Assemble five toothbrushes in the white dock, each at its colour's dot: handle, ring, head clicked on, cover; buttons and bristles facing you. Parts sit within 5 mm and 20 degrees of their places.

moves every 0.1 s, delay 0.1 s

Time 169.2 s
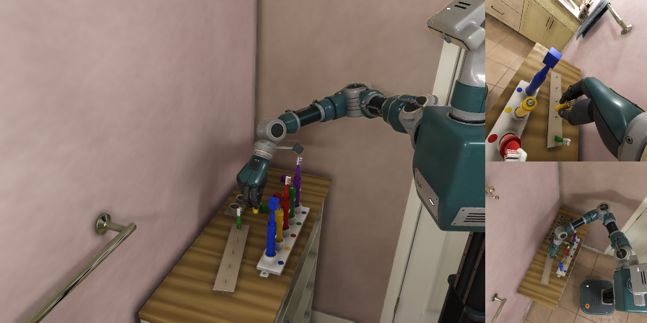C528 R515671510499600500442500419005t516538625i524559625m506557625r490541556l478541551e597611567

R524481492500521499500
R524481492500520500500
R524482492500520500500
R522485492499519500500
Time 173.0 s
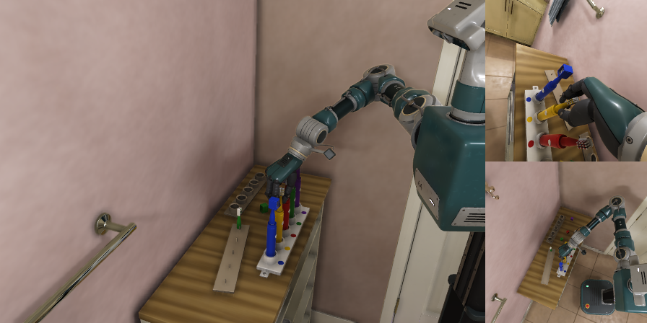C528 R531667506496600498415495447009t517536624i525562625m506558625r490543556l478541551e615598570

R500462499500499500500t499488500i499510500m500512500r500497503l501497503
R494467505501494500500i499508500r500498506l500499504
R486481511501489499500t499493500i499504500l500499503
R476505519501486499500r500500503l500500505
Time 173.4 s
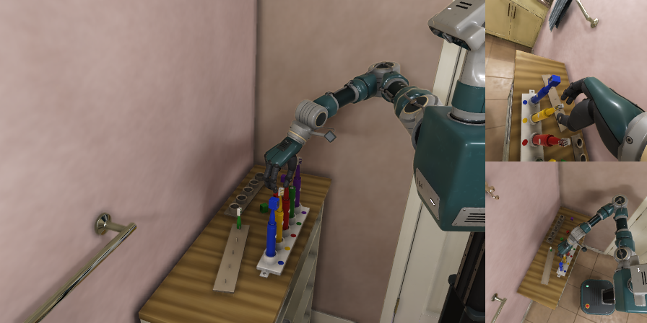C528 R531655507496600498417495445028t516526624i524570625m506568625r490540559l478539553e617595570

R469525524501484499500r500500502
R467537527501484499500r500500502l501500504
R467538527501484500500r500500502e470522496
R469538527501484500500r500500502
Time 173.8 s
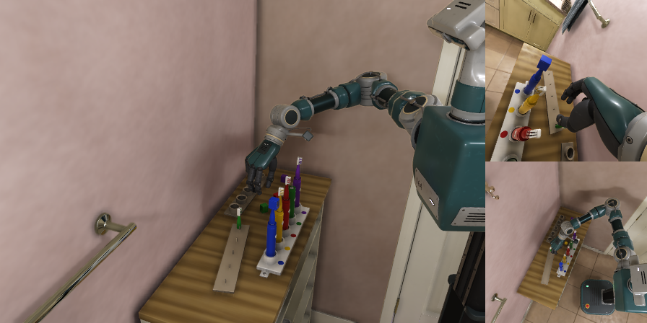C528 R517664518498600498432498427032t515523624i524570625m506570625r490540563l479539559e608603569

R469536526502484500500r500500502
R472537524502485500500
R476534520501488500500
R485526513501492500500
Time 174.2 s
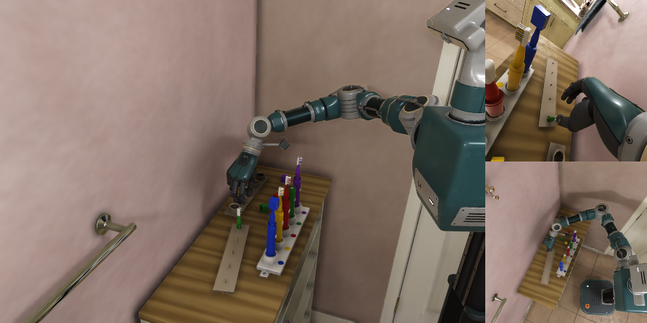C528 R505680528499600499449499414032t515523624i524570625m506570625r490540566l479539560e595613566

R493518506501496500500
R499508502502498500500
R501502500
hold
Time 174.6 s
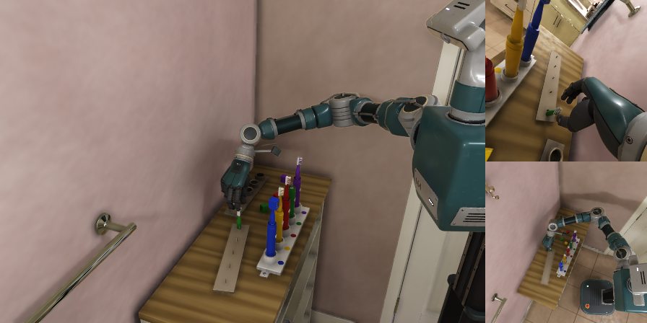C528 R501686531500600500454500411032t515523624i524570625m506570625r490540566l479539560e588618562

hold
R501505498
R501511498
R501519499
R501524499
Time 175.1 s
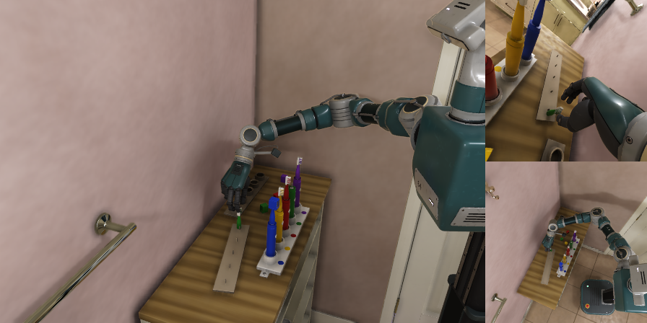C528 R501688531500600501454500411032t515523624i524570625m506570625r490540566l479539560e588619562

R501528499
R501527498
R501522499
R501515499
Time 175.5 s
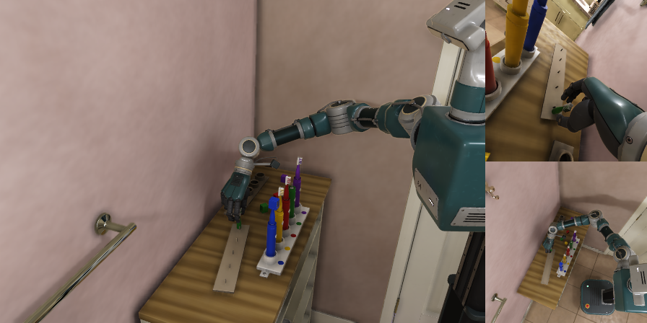C528 R501699531500600500454500411032t515523624i524570625m506570625r490540566l479539560e586624560

R501507499
hold
hold
Rt500502500i500497500m500498500
Rt500504500i500495500m500496500
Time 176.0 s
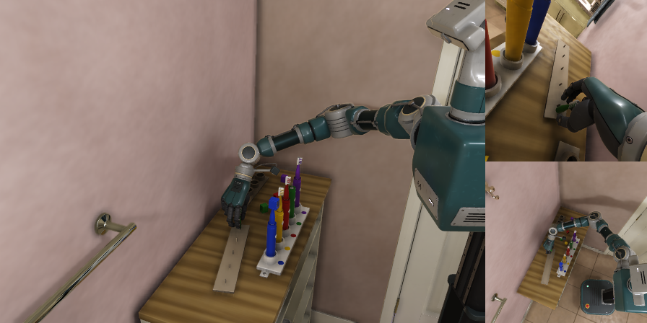C528 R501703531500600500454500411032t515523624i524570625m506570625r490540566l479539560e586626559

Ri500495500
Rt499504500i500495500m500496500
Rt499504500i500495500m500496500
Ri500495500m500496500
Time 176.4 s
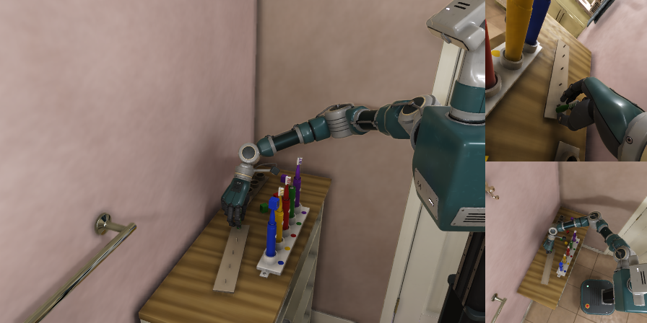C528 R501703531500600500454500411023t515527624i524565625m506566625r490540566l479539560e586626559

Rt500504500i500495500m500496500
Rt500504500i500495500m500496500
Rt500504500i500495500m500496500
Rt500504500i500494500m500496500
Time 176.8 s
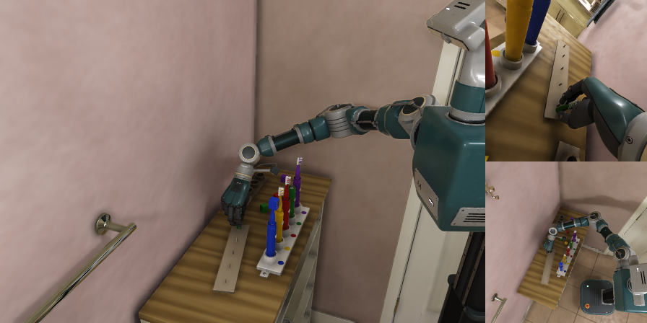C528 R501703531500600501454500411014t515531624i524559626m506562625r490540566l479539560e586626559

Rt500502500i500494499m500496500
Rt500499500i499499499m500496500
Rt501502499i499497499m500501500
Rt501511497i498495499m500498499r500500499l500500499
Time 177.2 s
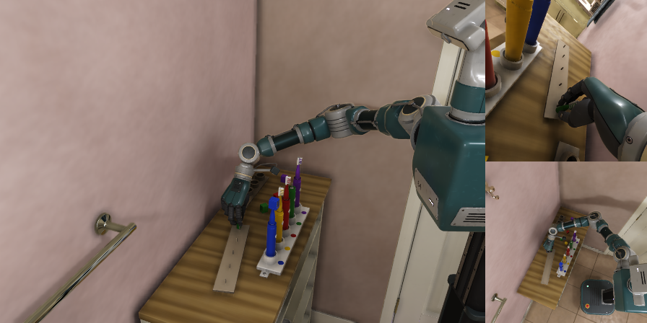C528 R501703531500600500454500411008t514532625i524555626m506557625r490540566l479539560e586626559

Rt502518494i498491497m500495497r500500497l500500497
Rt502518494i498490496m500493496l501500497
R501498499m500492496r500500497
R501493499t503517494r500500497l501501498
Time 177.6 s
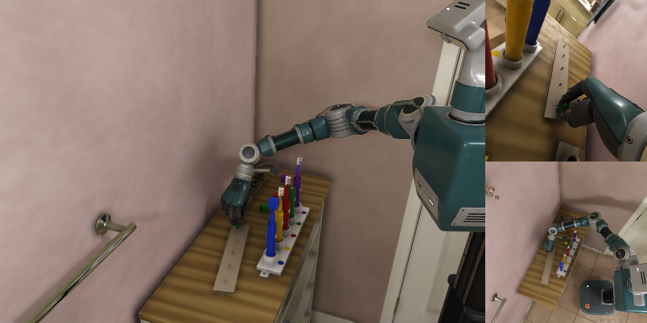C528 R501703531500600500454500411005t514535624i524554626m506557625r491540563l479539557e586626559

R501486499500501500500t503518494l500500498
R503479499500506500500r500500497l500500498
R506475500500512500500m499492496r500500497l500500498
R512474500500516500500t503519493i497491496m499491496l500501498e522477514
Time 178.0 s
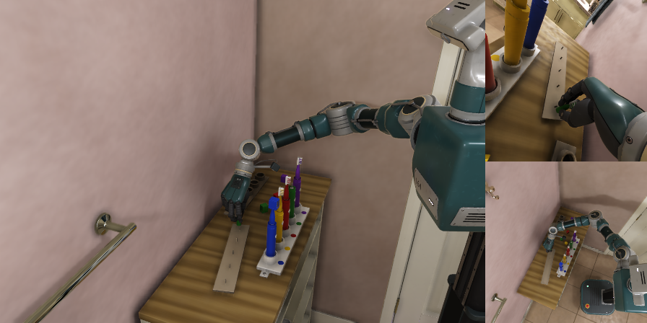C528 R501699531500600501452501412005t514535624i525553625m507557625r491540560l479539555e587624560

R517476501500518500500r499501498l500501498
R522478502499520500500i497490496l500501498
R524479502499520500500
R525479502500520500500r500501499l500501499
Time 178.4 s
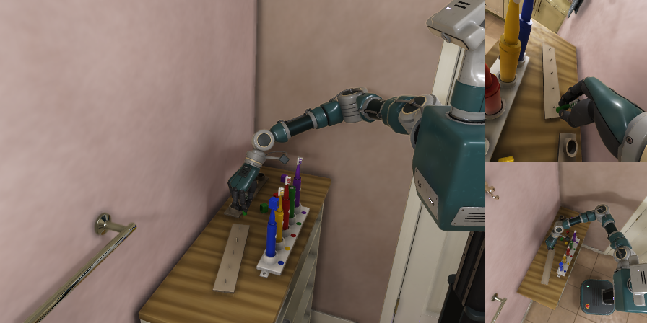C528 R507689532500600500432500427005t514536624i524554625m507557625r490541557l479541552e598614566

R524480501500520500500
R524480501500520500500
R525480502499520500500r500502499
R525479502499520500500
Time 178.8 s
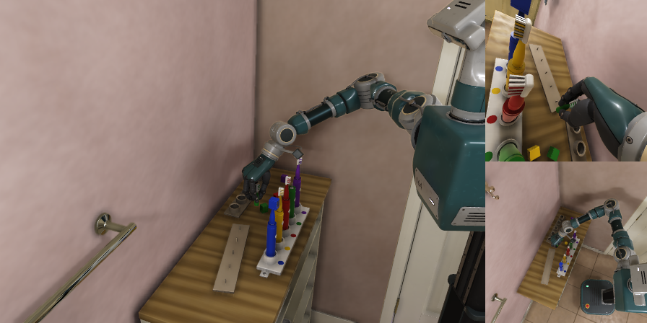C528 R517681533500600500414500449005t514536624i524554625m507557625r490541557l478542551e610603570

R525480502500520499500
R524480501500520499500
R524480502500520500500
R524480502500520500500
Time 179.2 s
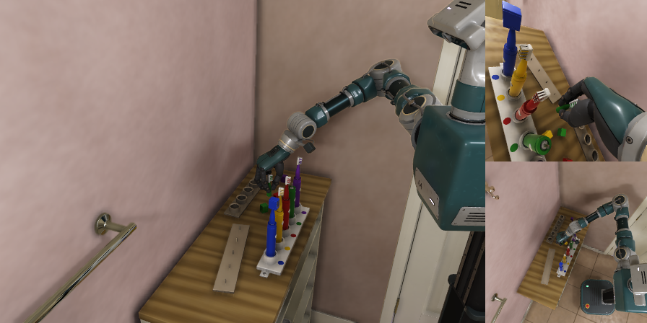C528 R527673535500600500403500474005t514536624i524554625m507557625r490543556l478542551e621593570

R524480502500520500500
R524480501499520500500e526485494
R524481502500520499500e525487494
R522484502500519499500
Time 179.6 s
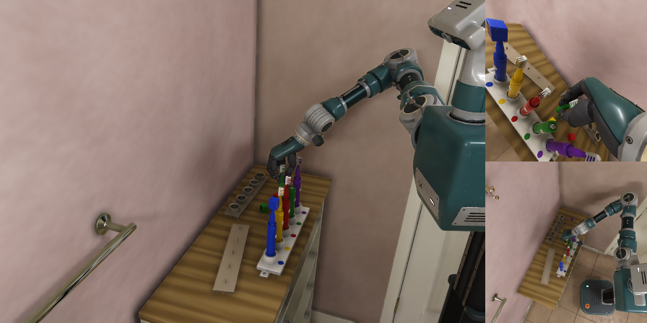C528 R536665537499600500400499502005t514536624i524554625m507557625r490543556l478542551e631585568

R519490502500516500500
R513498500500512500500
R508504499500507499500
R503504499500503499500
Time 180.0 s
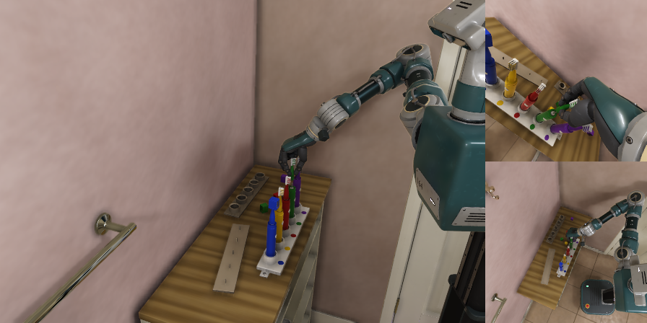C528 R544660538499600500403499525005t514536624i524554625m507557625r490543556l478542551e637581566

R501502499500501500500
Rt504519493m499490495
hold
R500499499500501500500
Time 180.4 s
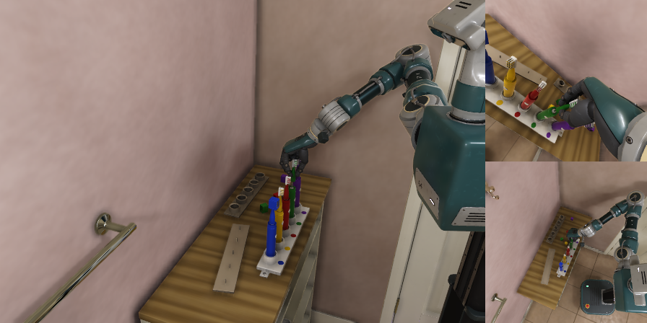C528 R545662538500600500404500528005t515536624i524554625m507557625r490543556l478542551e637581566

R500500499501504500500
R500502499501508501500
R500503498502511502500
R499503498502511502500
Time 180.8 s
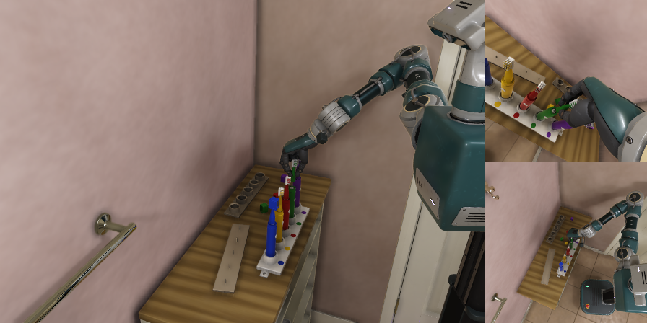C528 R545662538499600501406499533005t515536624i524554626m507557625r490543556l478542551e636582567

R499504498
R500507498500502500500
R501509499
R501509499
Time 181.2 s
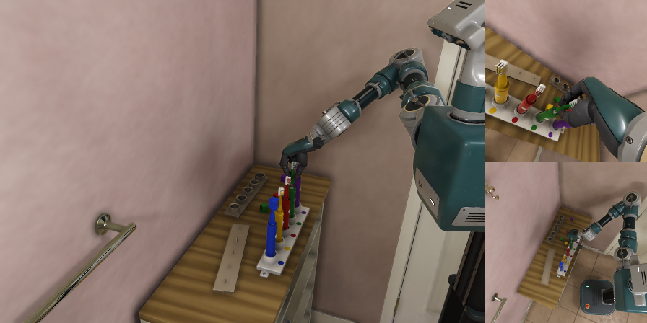C528 R544664538498600502409497542005t515536624i524554626m507557625r490543556l478542551e633585568

R501510499
R501512499
R500511500
R501510499i498491496
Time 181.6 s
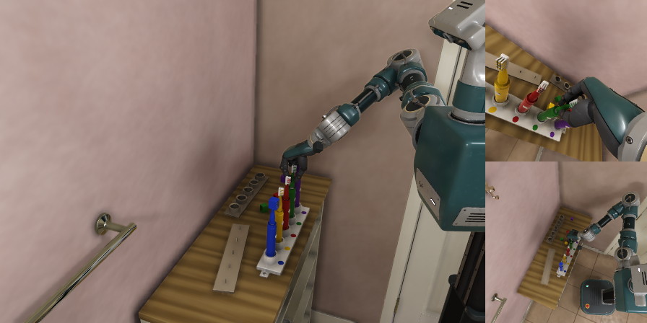C528 R544667538497600502409496542005t515535624i524554625m507557624r490543556l478542551e632586568

R501512499
R501514500t502519493i497490496m499492497
R501513500
hold
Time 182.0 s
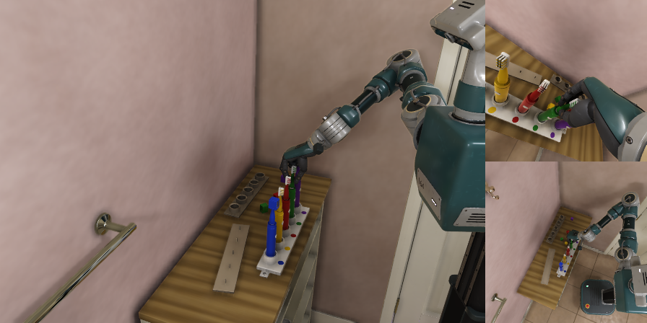C528 R544668538497600503409496542004t515536624i525553625m506557624r490543556l478542551e631586568

R501509499
hold
R501508499t502514495i498492497m500494497
R501504499t501505499i499497499m500498499
R500500499t500499500i500501500m500501500
R500500499t500499500i500501500m500501500
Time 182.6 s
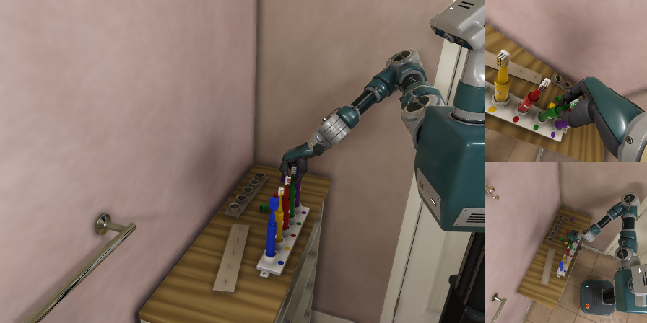C528 R544668538497600502409496542005t514536624i524554625m506558624r490543556l478542551e631586568

R500499498t500498500i500502500m500502500
R501494498t500498500i500502500m500502500
R501486498t500494500i500508500m500506501r500499501l500499501
R501472499t501489500i500515500m500512501r500499502l500498504
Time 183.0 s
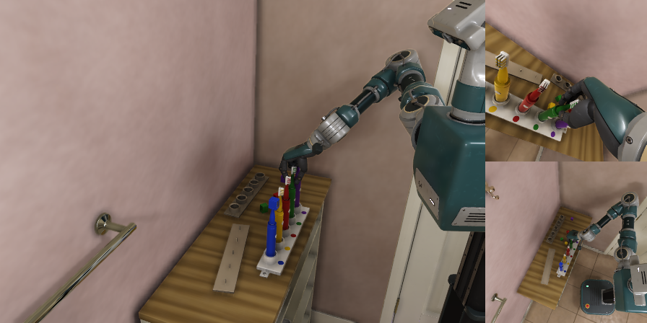C528 R544668538498600502409497542009t514533624i524556625m506560624r490543556l478542551e631586568

R501462500t501488501i500516500m500512501r500498506l500499503
R501458509t501492500i499511500r500499504l501499505
R501462521500501500500r500499507e526487490
R502474538t500499500l501499504e526485488
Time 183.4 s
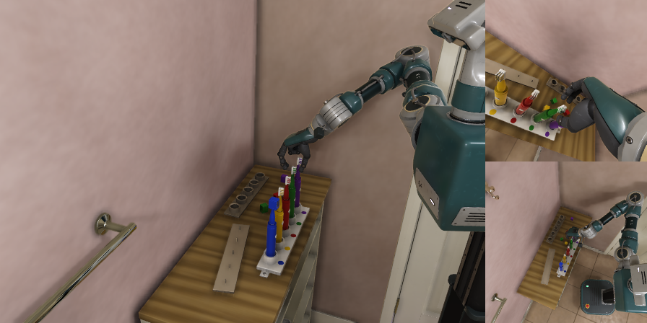C528 R544654539498600502409497542036t515521624i524572625m506573626r490541561l478540555e638581566

R503487549r500499503l500500502e522486488
R504497556500501500500r500500502l500500502e517486490
R504502556e510493494
R503510554500501500500
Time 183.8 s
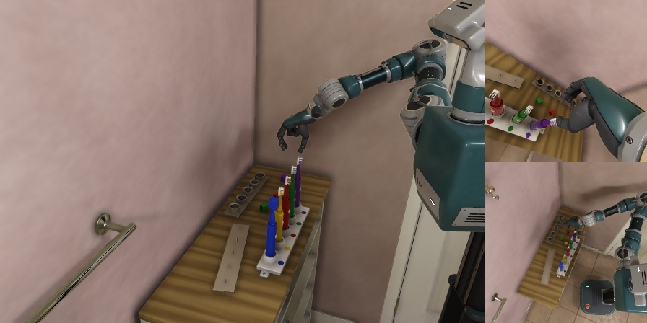C528 R545647555498600502410497543038t515520624i523574625m506573626r490540565l479539559e647576562

R503519550
R503530545500501499500
R502537541
R502542536500501500500
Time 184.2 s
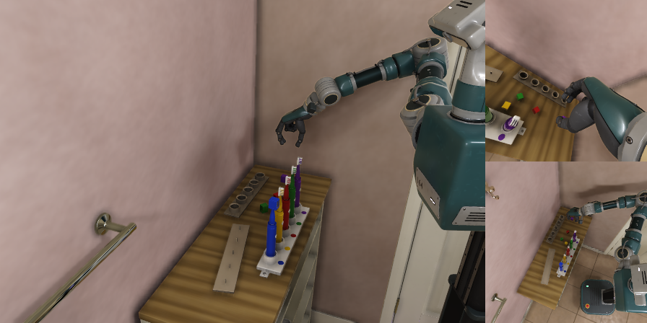C528 R546653577498600501410498544038t515520624i523574625m506574626r490541566l479539560e646575562

R502544533
R502545531500501500500
R502545532
R502545532501501500500
